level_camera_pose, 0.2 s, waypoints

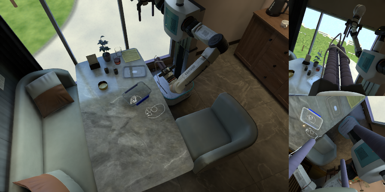R -36 780 1252, 0 100 0, -51 0 86, 116. L 51 904 897, -54 -40 74, 79 -54 29, 11. Camera 2218, -4 84 54, 100 5 0
R491695563500600500449500586116 L513726474446460574579446529011

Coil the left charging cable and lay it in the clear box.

L512725474444457571579499561007
